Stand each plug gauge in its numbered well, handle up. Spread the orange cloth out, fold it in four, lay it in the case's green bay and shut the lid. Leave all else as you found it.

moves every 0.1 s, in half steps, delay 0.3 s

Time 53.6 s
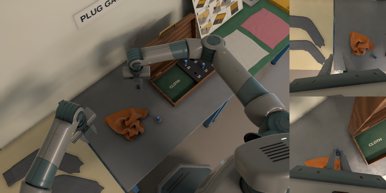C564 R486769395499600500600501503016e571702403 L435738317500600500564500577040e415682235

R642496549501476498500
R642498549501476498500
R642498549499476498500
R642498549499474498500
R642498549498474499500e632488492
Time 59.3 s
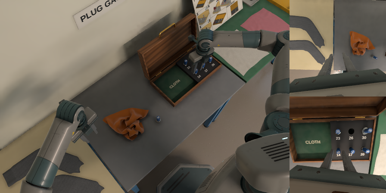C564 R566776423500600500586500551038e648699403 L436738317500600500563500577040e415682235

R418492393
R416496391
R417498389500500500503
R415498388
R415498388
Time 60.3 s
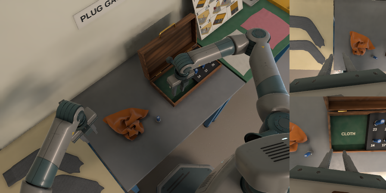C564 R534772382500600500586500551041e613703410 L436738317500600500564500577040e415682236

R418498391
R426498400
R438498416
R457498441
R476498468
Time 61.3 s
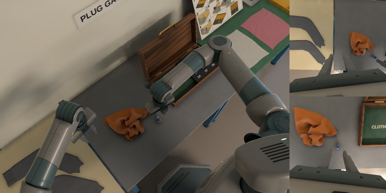C564 R511772353500600500586500551044e578707405 L435738317500600500564500577040e415682235

hold
hold
R504500499
hold
hold
R502498501
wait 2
R500514500
R499532502
R498552501
R498560501
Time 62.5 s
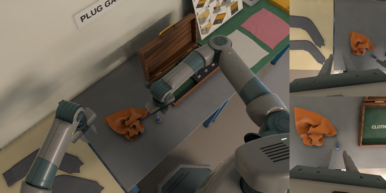C564 R511772354500600500586500551044e579707405 L435738317500600500563500577040e415682235

R500558500
R502550501
R502532499
hold
hold
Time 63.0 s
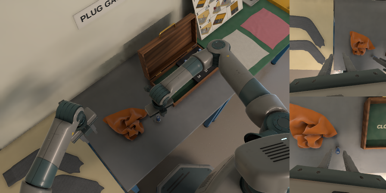C564 R510782354500600500586500551044e579712404 L435738317500600500563500577040e415682235

R502502499500498500464
hold
R502500501
hold
hold
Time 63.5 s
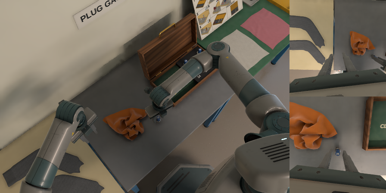C564 R510785354500600500586500551027e579715404 L435738317500600500564500577040e415682235

hold
R502472499502502501500
R502444501
R506408506
R513388519
R533398550
R548424582
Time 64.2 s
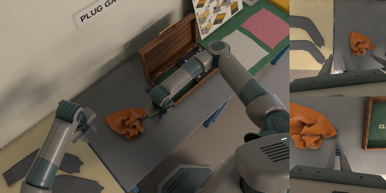C564 R510783354500600500586500551017e579713404 L435738317500600500563500577040e415682235

R565456608
R572478620e619472522
R575490623e623476516
R575494623
R575496623
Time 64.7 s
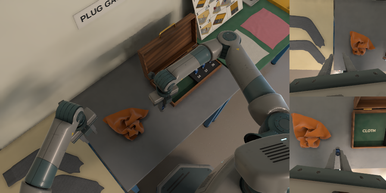C564 R518765367499600500586500551017e595702409 L435738317500600500563500577040e415682235

R575496625
R575498625
R575498625
R575498625
R575496625
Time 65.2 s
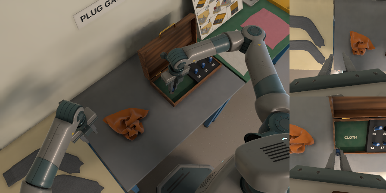C564 R531764390499600500586500551017e614699411 L436738317500600500563500577040e415682235

R577496626
R575496623e553488489
R575496623e540488491
R573496625e531488493
R575498623
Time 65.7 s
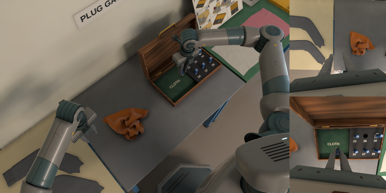C564 R546764416500600500586500551017e631697409 L436738317500600500563500577040e415682235

R571502618
R561522600
R546542575
R528558546
R513560521
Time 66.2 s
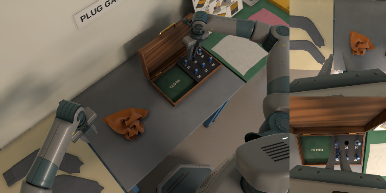C564 R560765441499600500586501551017e639695407 L436738317500600500563500577040e415682235

R505544506
R501524498
hold
hold
hold
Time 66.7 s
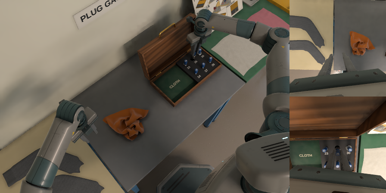C564 R566775451500600501586500551017e639699406 L436738318500600500563500577040e415682235

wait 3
R499494496
hold
hold
R499496498
hold
hold
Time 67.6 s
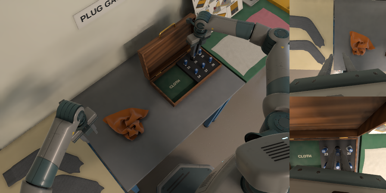C564 R566776451500600501586500551017e639699406 L436738317500600500563500577040e415682235

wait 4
R499500496
R497502495
R499508496
R499510498
R501512498
R501510498
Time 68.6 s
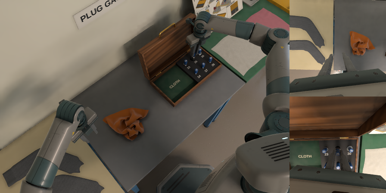C564 R566776451500600501586500551017e639700406 L436738317500600500563500577040e415682235

R501510498
R501512498
R501512498
R501512498
R501512496
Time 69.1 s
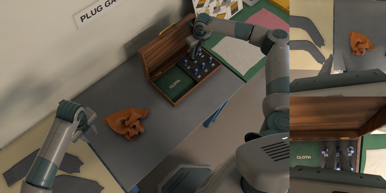C564 R566779451500600501586500551017e639701406 L436738317500600500563500577040e415682235

R501512496
R501512496
R501508496
hold
hold
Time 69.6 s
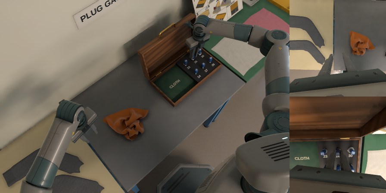C564 R566782451500600501586500551017e638702406 L436738317500600500563500577040e415682235

R501496498500500500500
hold
hold
hold
R501496498500500500519
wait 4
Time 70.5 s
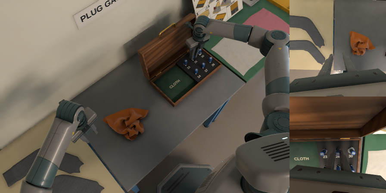C564 R566783451499600501586500551032e638702406 L436738317500600500563500577040e415682235

R499484496
R499462496
R486438483501504498500
R468422461501506498500
R443432434499508498500
R422456413498512499500
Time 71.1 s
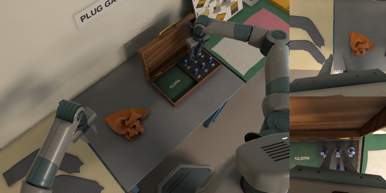C564 R566781451499600501586500551036e638702406 L436738318500600500563500577040e415682235

R411480400498514499500
R405492394500514500503
R405496392500514500500
R404496389500514500500e423510512
R404498389498514499500e419508511
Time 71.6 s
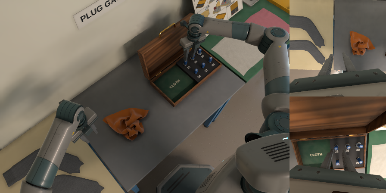C564 R554771439500600501589500545036e634699408 L436738317500600500563500577040e415682235

R404498389498514499500
R404498389498514499500 L503510509500506500500
R404498389500516500500 L507526525500514500500
R404498391499516502500 L515550548500526500500
R404500391499514502500 L518572570500536500503
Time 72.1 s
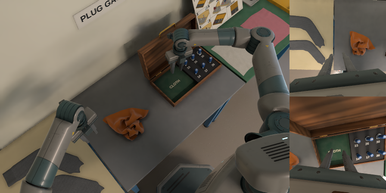C564 R535770418501600501593499536039e620701410 L436738317500600500563500577040e415682235

R405500392498514501500 L522588586502544501500
R405498392498514499503 L524596593502548501500
R405498392500516500500 L525598596502550501500
R404498391500514500500 L525598596501552502500
R405506392500514500500 L525598596501552502500
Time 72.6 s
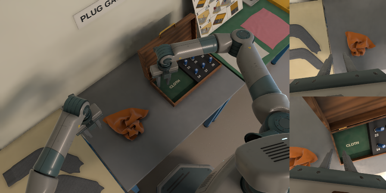C564 R514770394501600500597499525039e595704409 L438750329501600499578500562043e417689249

R409518395499514502500e383518460 L525598596501550502500
R424534412499512502500e405524463 L524588587504544501500
R448548438499508502500 L520574573504538501500
R473546465 L514550550504528501500
R489530482 L510526530
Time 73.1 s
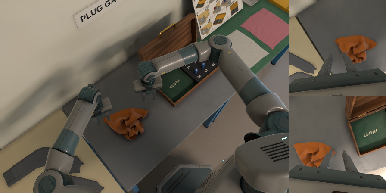C564 R497771375501600500599499516042e576707404 L442768347500600499594500535043e423698264

hold
hold
R501500498
L501500498500500500500
hold
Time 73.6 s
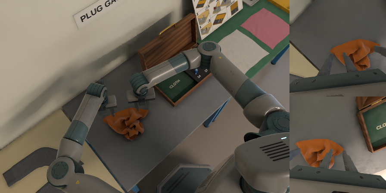C564 R490779367501600500599499513042e567711400 L445778357500600500599500517043e428703274

L501498498
hold
hold
R502498499
R504498501 L501496498
hold
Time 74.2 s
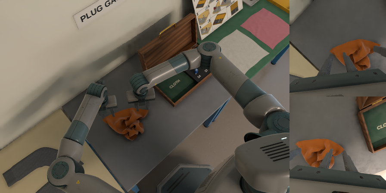C564 R490779367501600500599499513042e567711400 L445779357500600500599500517043e428703274

hold
L501498498
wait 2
R501512498 L502514499
R501528498 L502530499
R501544498500498500500 L502546499500502500500
R501550498 L502552499
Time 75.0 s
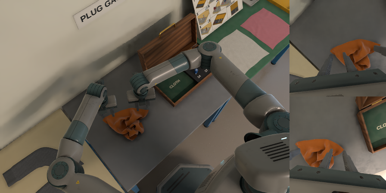C564 R490779367501600500599499513042e568711400 L445778357500600500599500517043e428703274

R501552498 L502554499
R501552498501496502500 L502554499500502500500
R500550500 L502552499500504500500
R500546500 L502546499
R500530500 L502534499
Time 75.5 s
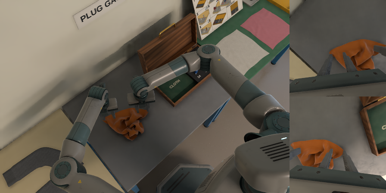C564 R490787367501600499599499514042e568715399 L445787357500600500599500516043e429708274

R501516498
hold
hold
hold
R502506499500500500479 L502504499500500500479
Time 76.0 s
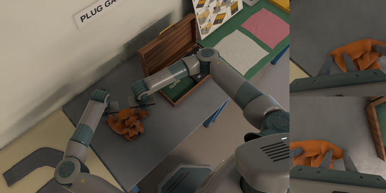C564 R489795367500600500599500515042e568719398 L445795357500600500599500514043e430712275

R502506499500502500500 L502504499500498500500
R502506499500504500490 L502506499500496500490
R502506499500506500490 L502506499500494500490
R502506499500506500490 L502506499501494498490
R502506499500506500494 L503506497501494498494
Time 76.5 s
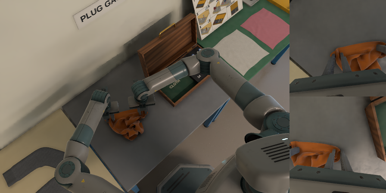C564 R489795367500600500599500515029e568719398 L445795357499600500599501515022e430712275

R502504499500506500490 L501504496499494498494
R502498499500506500495 L501498496498494499500
R502488499 L501488496
R502470499 L501468496
R502452499 L501452496
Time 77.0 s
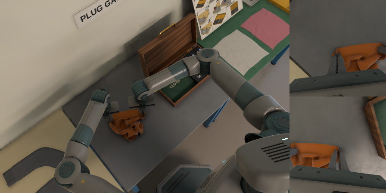C564 R489795367500600500599500511006e568720398 L445795357500600500598500519003e430712274

R503456497 L502454499
R502470499
R502488499 L501488498
hold
hold
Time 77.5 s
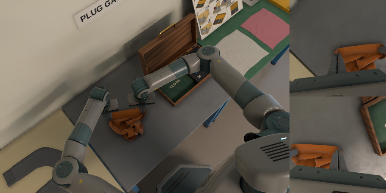C564 R490788367500600500600500509002e568716399 L445789357500600500598500520003e429709274

hold
hold
L502498499500500500504
hold
L502498499500500500495
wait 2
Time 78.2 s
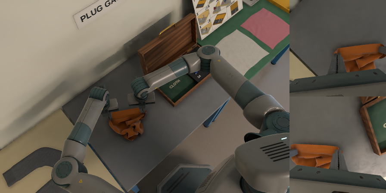C564 R489788367500600500600500510002e568716399 L445788357500600500598500520003e429709274

hold
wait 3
R504482495500496500500 L504482493502498501500
R507464490501494498500 L509464484502496501500
R513438485501490498500 L515438471502492501500
R518416481501486498500 L521416458500488500500
